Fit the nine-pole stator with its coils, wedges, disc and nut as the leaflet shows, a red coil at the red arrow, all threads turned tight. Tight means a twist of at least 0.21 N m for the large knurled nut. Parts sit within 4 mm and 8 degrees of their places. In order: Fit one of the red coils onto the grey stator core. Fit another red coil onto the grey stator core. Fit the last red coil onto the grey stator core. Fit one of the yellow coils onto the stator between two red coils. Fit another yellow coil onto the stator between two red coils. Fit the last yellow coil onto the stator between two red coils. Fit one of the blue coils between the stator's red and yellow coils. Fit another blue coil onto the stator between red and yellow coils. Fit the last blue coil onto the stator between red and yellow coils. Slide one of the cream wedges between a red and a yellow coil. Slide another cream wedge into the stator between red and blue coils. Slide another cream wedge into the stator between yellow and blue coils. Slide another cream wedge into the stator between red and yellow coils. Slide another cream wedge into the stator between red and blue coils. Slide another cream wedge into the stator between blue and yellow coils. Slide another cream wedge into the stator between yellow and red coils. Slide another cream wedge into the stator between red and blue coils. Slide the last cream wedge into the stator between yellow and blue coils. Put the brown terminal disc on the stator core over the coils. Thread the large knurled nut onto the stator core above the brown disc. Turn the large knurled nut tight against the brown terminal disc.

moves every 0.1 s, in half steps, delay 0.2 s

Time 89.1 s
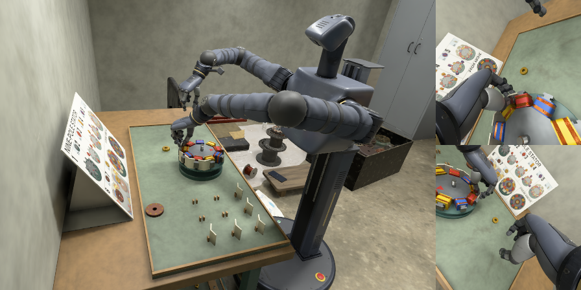C529 R478613535500600500427500431020t515522624i515572626m506544574r490540566l479539559e533572622 L476631484495600501592505460000t515460624i524446625m507447625r490458556l478458551e548561412

L500488500t500503500i500496500m500496500
L501474498t500507500i500493500m500492500r500501502l500501501e507482498
L512460489500496500500r500501506l501503503e515470491
L529458477500488500500t500505500r500501505l500501504e526460480
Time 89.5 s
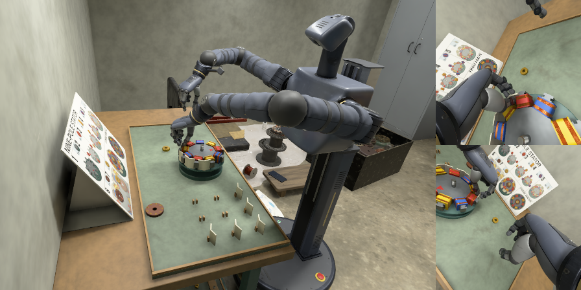C529 R478613535500600500427500431020t515522624i515572626m506544574r490540566l479539559e533572622 L476629484495600501592505461007t515464624i524442625m507442625r490458556l478458551e549559412

L552470457500478500500l500501503
L573488438500470497500r500500502l500501505
L585498427500466497500r500500502
L589500425500466497500r500500502l501500504e559478445
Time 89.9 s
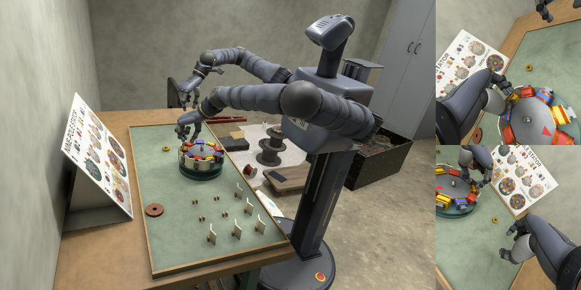C529 R478613535500600500427500431020t515522624i515572626m506544574r490540566l479539559e533572622 L486623475495600501597505475015t515468624i524438625m507438625r490459562l478461556e556552405

L590500426499464494500r500500502l501500502e563478448
L591502425499464494500r500500502e563486450
L590510423498464496500r500500502e561498449
L590526423498464496500e558506454
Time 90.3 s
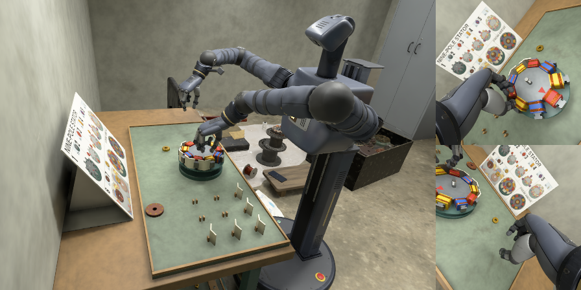C529 R478613535500600500427500431020t515522624i515572626m506544574r490540566l479539559e533572622 L505623459497600500600503501016t515468624i524438625m507438625r490459564l479461559e570548392

L586552425501464496500e549524455
L579570433501468496500e539540457
L561562449500476497500e527538470
L539544467500484497500
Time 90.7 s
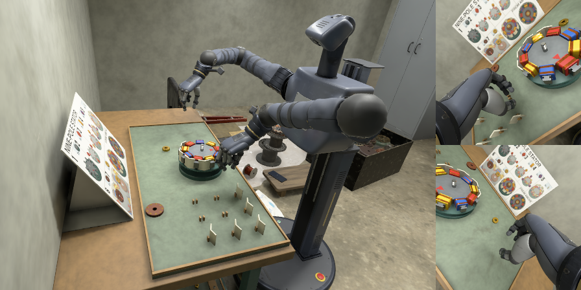C529 R478613535500600500427500431020t515522624i515572626m506544574r490540566l479539559e533572622 L524632443499600500596501526016t515468624i524438625m507438625r490459566l479461560e581553382

L517522485
L505508497498498499500
hold
hold
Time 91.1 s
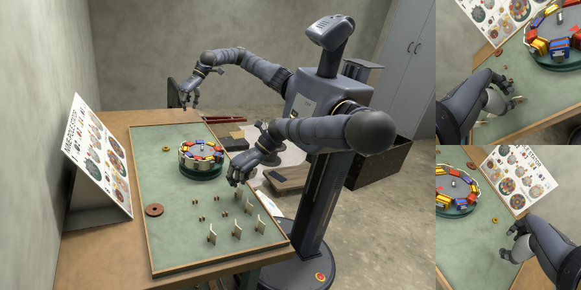C529 R478613535500600500427500431020t515522624i515572626m506544574r490540566l479539559e533572622 L529638439500600500594500533016t515468624i524438625m507438625r490459566l479461560e583557379

L501514498t500496500i500503500m500504500
L501526498i500504500m500505500
L501526498t500496500i500504500m500505500
L500518500t500496500i500504500m500505500
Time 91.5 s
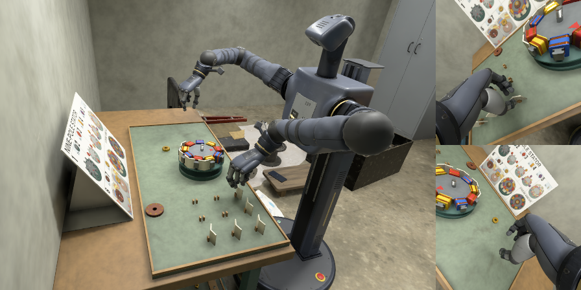C529 R478613535500600500427500431020t515522624i515572626m506544574r490540566l479539559e533572622 L529641439500600500594500533010t515466624i524440625m507441625r490459566l479461560e582559379

L500510500t500496500i500504500m500505500
Lt500496500i500505500m500505500
Lt500496500i500505500m500504500
Li500504500m500501500
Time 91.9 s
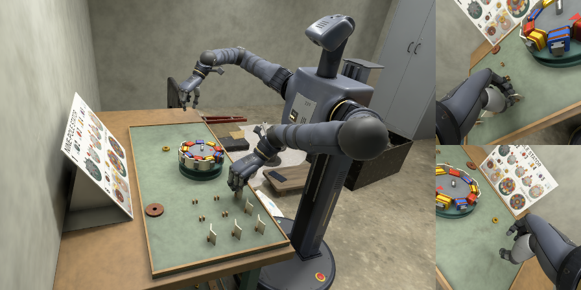C529 R478613535500600500427500431020t515522624i515572626m506544574r490540566l479539559e533572622 L529643438500600499594500533001t515461624i524445625m507447626r490459566l479461560e581561379

Lt500495498i499502499m499503498
L502498501t501490496i498503498m499505497r500500497l500500498
L502486501t502486494i498505497m499507496l501500497
L499468502500502500500r500500497
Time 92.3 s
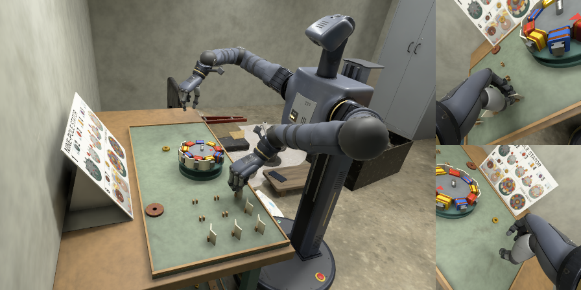C529 R478613535500600500427500431020t515522624i515572626m506544574r490540566l479539559e533572622 L529643438500600499594500533000t515460624i523447625m506448625r490459565l479461559e581561379

L491440511499508502500i499507498r500500497l501499497e517458504
L483416525500518503500t501488496m500507497e521442512
L465402546498534506500r500500497l500500498
L449402567498548509500r500499497l500500498
